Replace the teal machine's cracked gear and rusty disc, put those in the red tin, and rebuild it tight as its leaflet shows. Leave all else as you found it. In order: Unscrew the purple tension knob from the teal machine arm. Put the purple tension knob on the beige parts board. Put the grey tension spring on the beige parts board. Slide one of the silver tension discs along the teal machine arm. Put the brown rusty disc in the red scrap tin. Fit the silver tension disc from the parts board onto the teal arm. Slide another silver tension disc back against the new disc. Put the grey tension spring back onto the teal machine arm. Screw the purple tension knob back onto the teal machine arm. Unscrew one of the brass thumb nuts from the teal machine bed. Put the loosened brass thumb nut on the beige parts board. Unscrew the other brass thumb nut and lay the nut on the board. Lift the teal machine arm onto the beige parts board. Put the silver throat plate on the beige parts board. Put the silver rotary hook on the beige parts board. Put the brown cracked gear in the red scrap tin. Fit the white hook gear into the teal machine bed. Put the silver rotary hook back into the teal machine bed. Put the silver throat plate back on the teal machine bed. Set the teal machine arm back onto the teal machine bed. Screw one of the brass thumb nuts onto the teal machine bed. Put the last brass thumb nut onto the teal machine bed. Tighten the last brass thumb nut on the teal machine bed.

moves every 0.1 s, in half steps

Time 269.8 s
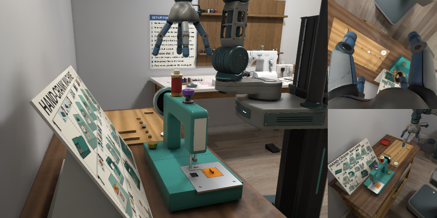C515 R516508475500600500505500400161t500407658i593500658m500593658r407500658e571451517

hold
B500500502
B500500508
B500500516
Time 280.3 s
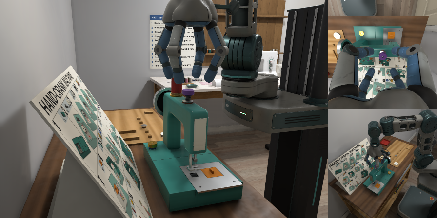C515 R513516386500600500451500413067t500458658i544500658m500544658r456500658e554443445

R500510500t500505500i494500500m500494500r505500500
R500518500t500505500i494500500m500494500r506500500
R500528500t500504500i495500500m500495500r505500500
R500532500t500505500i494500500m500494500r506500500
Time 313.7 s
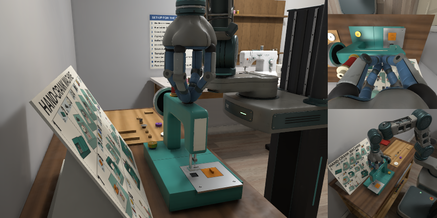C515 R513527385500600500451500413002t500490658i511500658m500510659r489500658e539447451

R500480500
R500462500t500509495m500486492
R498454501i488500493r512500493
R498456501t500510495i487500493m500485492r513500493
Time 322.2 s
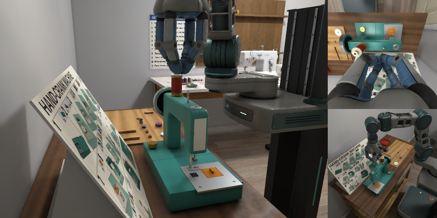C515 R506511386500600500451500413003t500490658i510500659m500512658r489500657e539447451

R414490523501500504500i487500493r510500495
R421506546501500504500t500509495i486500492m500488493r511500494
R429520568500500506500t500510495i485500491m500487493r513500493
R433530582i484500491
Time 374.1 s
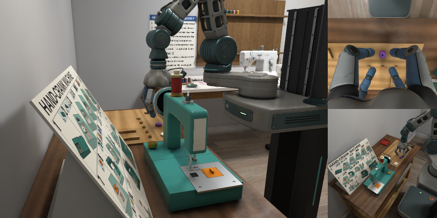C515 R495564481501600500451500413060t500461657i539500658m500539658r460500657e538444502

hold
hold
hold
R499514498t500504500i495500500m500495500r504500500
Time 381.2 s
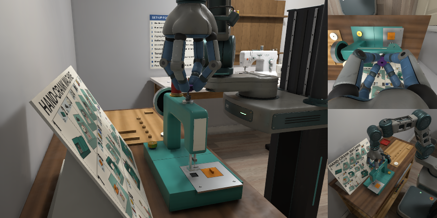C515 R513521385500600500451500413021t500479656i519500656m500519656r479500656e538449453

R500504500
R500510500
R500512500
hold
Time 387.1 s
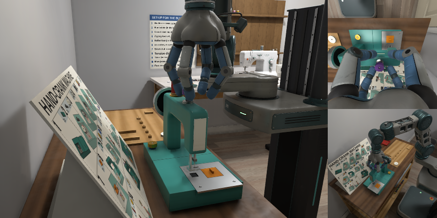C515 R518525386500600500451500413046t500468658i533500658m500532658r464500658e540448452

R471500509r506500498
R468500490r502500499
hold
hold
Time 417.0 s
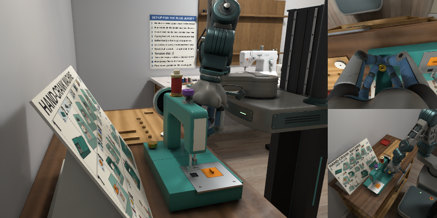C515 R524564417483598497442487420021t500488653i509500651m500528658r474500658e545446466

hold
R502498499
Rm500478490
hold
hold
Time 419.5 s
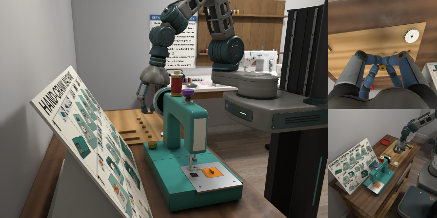C515 R486561477483599497442488420022t500488653i509500651m500528658r474500658e542447506

R496554501
R502544499
R502526499
hold
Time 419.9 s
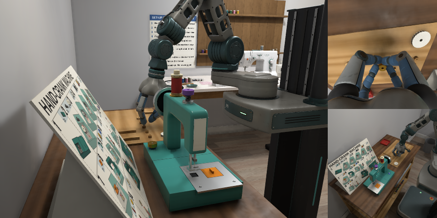C515 R486571478483598498442488420022t500488653i509500651m500528658r474500658e536451502

hold
hold
hold
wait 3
R500504500
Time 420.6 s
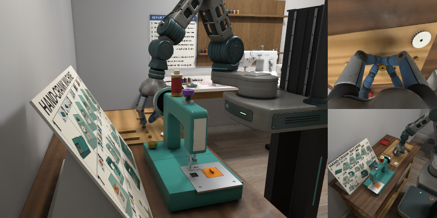C515 R486571478483598498442488420022t500488653i509500651m500528658r474500658e536451502

R500508500
R500512500
R500512500
R500508500
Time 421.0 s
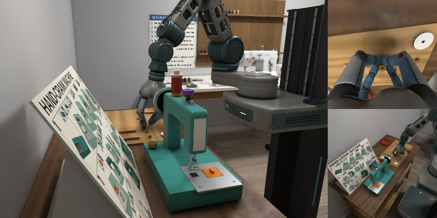C515 R486573478483598498442488420022t500488653i509500651m500528658r474500658e535451501

R500500500
hold
hold
hold
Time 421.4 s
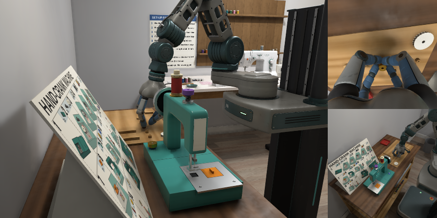C515 R486573478483598497442488420022t500488653i509500651m500528658r474500658e535451501

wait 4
R500502500
R500506500
hold
R500500500
hold
hold
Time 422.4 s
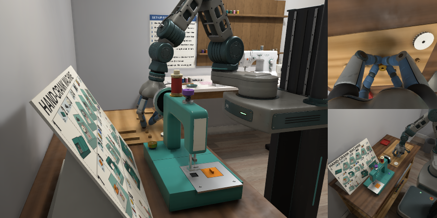C515 R486573478483598497442488420021t500488653i509500651m500528658r474500658e535451501

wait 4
R498502501
hold
R497502500
hold
R499502498
hold
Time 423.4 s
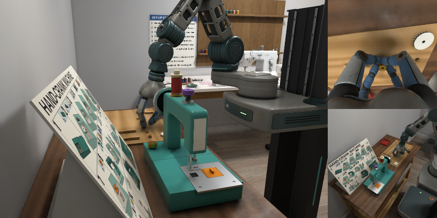C515 R486573478483598497442488420021t500488653i509500651m500528658r474500658e535451501

R500502497
hold
R502502499
hold
R503502500
R501502502
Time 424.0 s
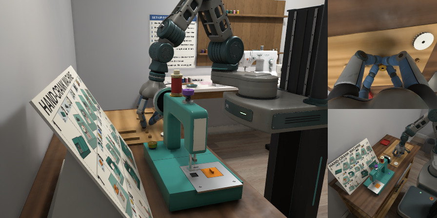C515 R486573478482598498442488420021t500488653i509500651m500528658r474500658e535451501

hold
R500502503
hold
R497502503
R498502501
R499502498
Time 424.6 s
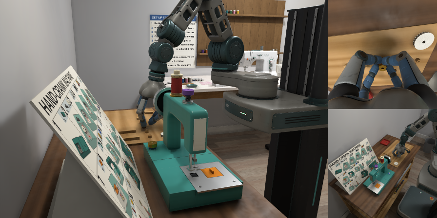C515 R486573478483598497442488420021t500488653i509500651m500528658r474500658e535451502

hold
hold
R500500500
R500498500
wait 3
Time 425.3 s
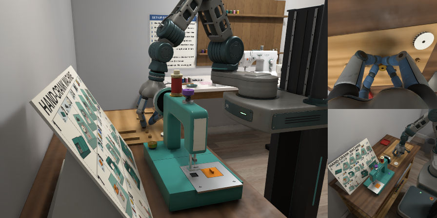C515 R486573478483598498442488420021t500488653i509500651m500528658r474500658e535451502

hold
R502502499
R502504499
R500506500
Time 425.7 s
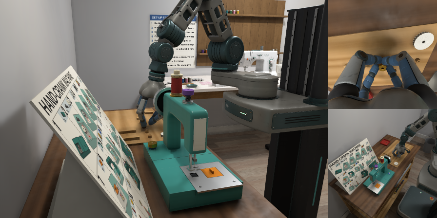C515 R486573478483598498442488420021t500488653i509500651m500528658r474500658e535451501

R500500500
hold
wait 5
R497502500
R496502501
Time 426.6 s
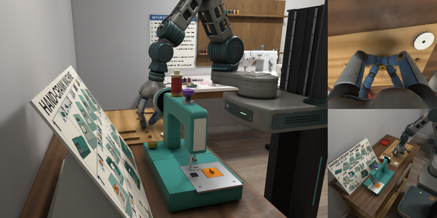C515 R486573478483598497442488420021t500488653i509500651m500528658r474500658e535451501

hold
R496502498
R499502496
hold
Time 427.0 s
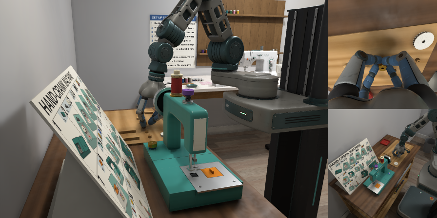C515 R486573478483598498442488420021t500488653i509500651m500528658r474500658e535451501

R502502496
R503502497
R503502497
R504502499
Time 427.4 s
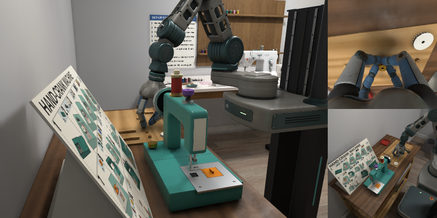C515 R486573477482598498442488420021t500488653i509500651m500528658r474500658e535451501

R504502502
R503502503
R501502504
R500502506
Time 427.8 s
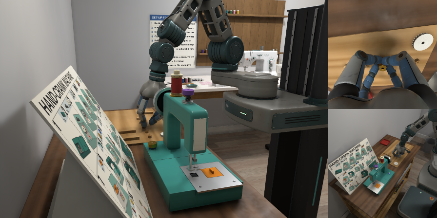C515 R486573478482598497442487420022t500488653i509500651m500528658r474500658e535451501

R497502505
hold
R497502500
R499502496
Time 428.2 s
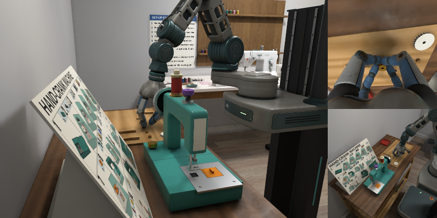C515 R486573478483598497442488420021t500488653i509500651m500528658r474500658e535451502

hold
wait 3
R499500498
R499496498
hold
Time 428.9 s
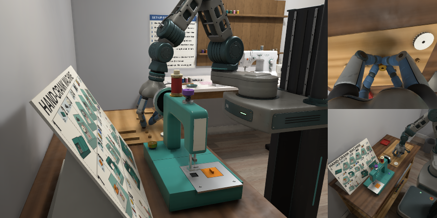C515 R486573478483598498442488420022t500488653i509500651m500528658r474500658e535451501

hold
hold
hold
R501502502
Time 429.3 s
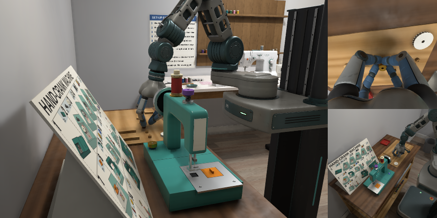C515 R486572478483598498442488420022t500488653i509500651m500528658r474500658e535451501

R501504502
R500504500
R500504500
R500506500
R500500500
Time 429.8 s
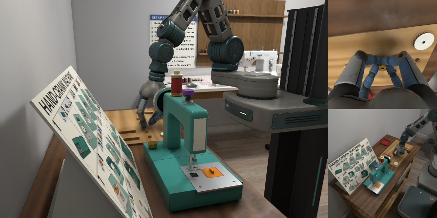C515 R486573478482598497442487420021t500488653i509500651m500528658r474500658e535451501

hold
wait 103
Rt500498501i501500500m500482492r517500492
Rt500488503i513500504m500494496r505500496
Rt500480504i523500506m500505499r493500499
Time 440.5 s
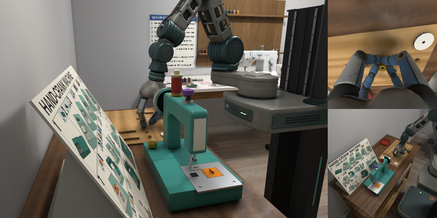C515 R486573478483598497442488420025t500484654i512500652m500528658r474500658e535451501

Rt500480504i524500506m500507500r491500500
Rm500507500r491500500
Ri508500501
Rm500502500r498500500
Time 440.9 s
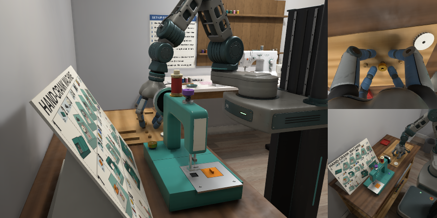C515 R486573478483598497442488420052t500465658i535500658m500535658r464500658e535451501

hold
hold
hold
R503488500
R506470500
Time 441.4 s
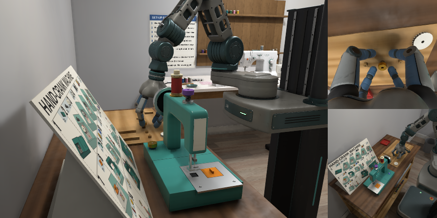C515 R486572478483598497442488420053t500464658i535500657m500536658r464500658e536451502

R508446501
R507428499t500502500i498500500m500498500r502500500
R499434483502516496500t500504499i496500499m500495499r505500499
R489452465504540492500t500502500i499500500m500498500r502500500
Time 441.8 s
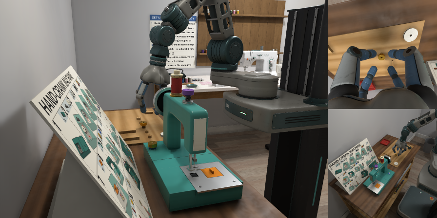C515 R487558476484599499435489425048t500467657i533500657m500533657r467500657e543446506

R479472447505556488500
R477482438506564485500
R474486435506566485500
R474486435507566486500
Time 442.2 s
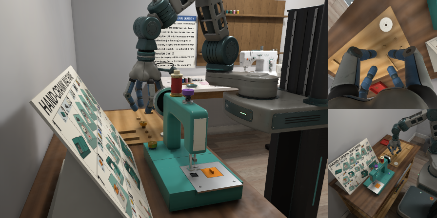C515 R483554465495600507410498456048t500467658i534500657m500533658r466500657e535448495

R473486437507566486500
R474486438505566488500
R474486438505566488500
R475486437507566486500
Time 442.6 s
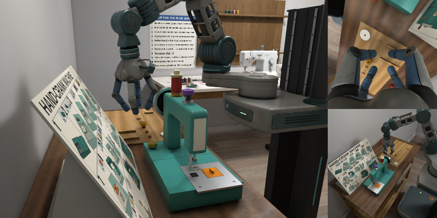C515 R477550450511599511401510510048t500467658i534500657m500534658r466500658e523453483

R477488436506566485500e445532457
R480488433504564486500e446532461
R492492426502548490500
R506496414502526496500
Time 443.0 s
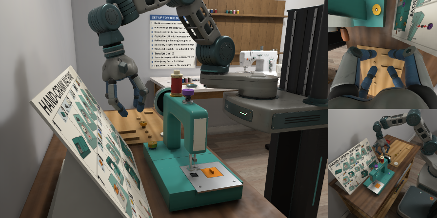C515 R474548437522597507413517546048t500467658i534500657m500534658r466500658e512459473

R520500399
R527502396
R530504393
R532506392
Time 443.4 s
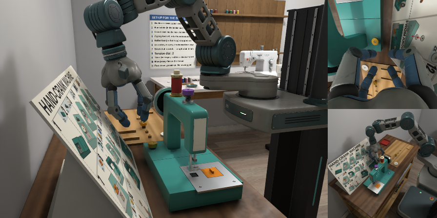C515 R479548415523597507415517549048t500467658i534500657m500534658r466500658e511462458

R535512402500500497500
R535520418500502494500
R535530433501502489500
R536538443501500486500
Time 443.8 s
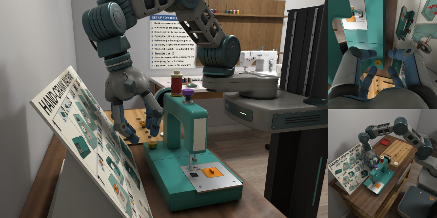C515 R487553396529595508416521550048t500467658i534500657m500534658r466500658e510467443

R533540456503500485500
R528534465502500487500
R519522479501500492500
hold
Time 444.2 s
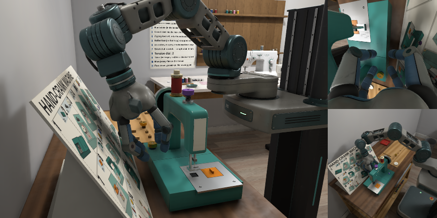C515 R493560389536593510418527551048t500467658i534500657m500534658r466500658e508473433

hold
R498500501500500500500
hold
R500500500
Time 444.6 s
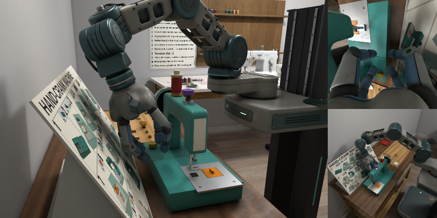C515 R492560389536593510418527551048t500467658i534500657m500534658r466500658e508474432

R503508503
R507522505
R507530505e495510510
R507530505e496510508
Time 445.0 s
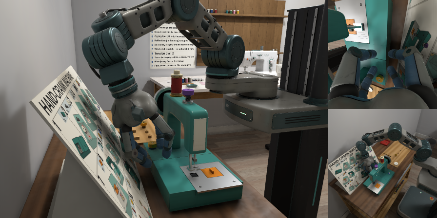C515 R494564390536593510418527550048t500467658i534500657m500534658r466500658e508475433

R505522503e500506506
R510516502e503502503
R513510502e504498505
R514504504
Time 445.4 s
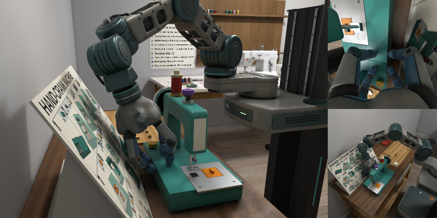C515 R496568390536593510418527551048t500467658i534500657m500534658r466500658e508476434

R515500506
R518500506i499500500
R522500508
R528500508m500497500
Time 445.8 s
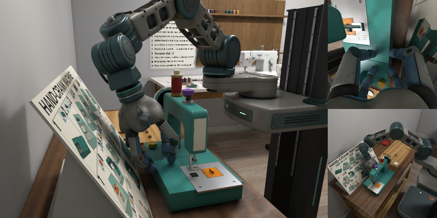C515 R497567391535593509418526551052t500467658i537500658m500537658r466500658e509473436

R532502510i496500500m500496499
R537502510m500494499
R539502512i493500499m500492499
Ri491500498m500490498
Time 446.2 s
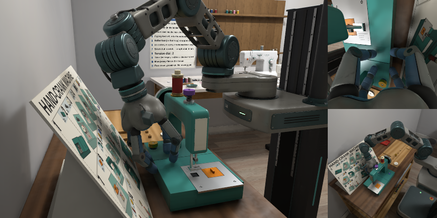C515 R498567391534594508418525551055t500467658i540500659m500540659r468500657e511471437

Ri490500498m500489498
Ri488500497m500487497r498500500
Ri487500497m500486497
R533506508i486500496m500485496r498500500
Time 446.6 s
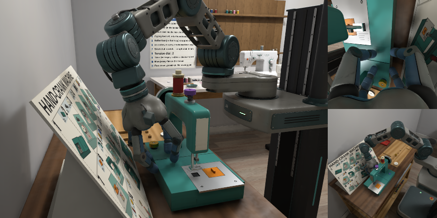C515 R498567391534594508418525551054t500467658i540500659m500540659r468500657e511471437

R539506512i485500496m500483496
R544506512i484500496m500482496
R546504514i483500495m500481495r497500500
R547504515i482500495m500480495
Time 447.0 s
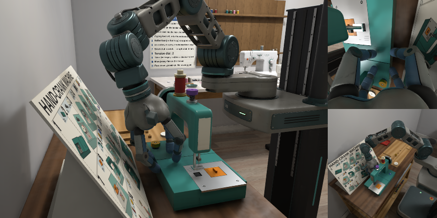C515 R500567391533594508418525552055t500467658i539500659m500540659r468500657e512470437

R550506516i481500494m500478494r496500501
R550506516i480500494m500477494
R550506516i479500493m500476493
R547506515i478500493m500475493
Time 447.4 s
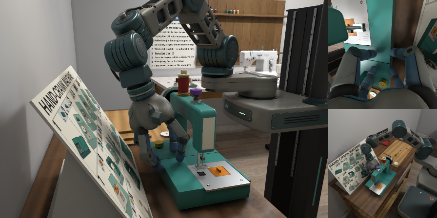C515 R502567392533594508418524552055t500467658i539500659m500540659r467500658e513469438

Ri477500492m500474492
Ri476500492m500473491r497500500
Ri475500492m500472491r497500500
Ri474500491m500471490
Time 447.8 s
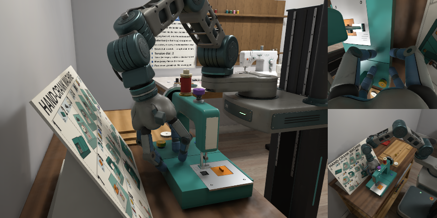C515 R503567392533594509418524551053t500467658i538500658m500539659r466500658e514468438

Ri474500491m500470490
Ri474500490m500470489
Ri473500490m500469489r499500500
R521504506m500469488
R505504503i473500490m500468488
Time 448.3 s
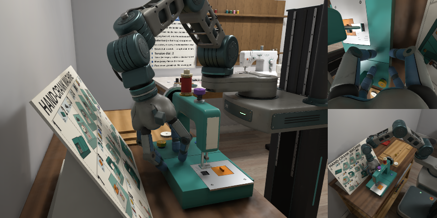C515 R503567393533594509418525551052t500467658i536500658m500538659r465500658e514469438

R494502500i474500490m500469488r501500500
R486494496m500474489r502500500
R482474494i487500494m500482491
R478456495t500498500i496500498m500494496r500500499
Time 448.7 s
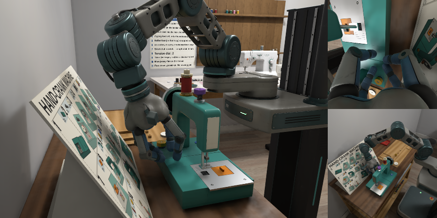C515 R499565391536593510418526550024t500467658i513500650m500510649r466500658e511471436

R469456513498500501500t500487500i526500506m500528507r488500500
R467470536494498505500t500486500i533500508m500535509r487500500
R471486559491496508500i530500506m500532507e500476568
R473496570491494511500m500519503
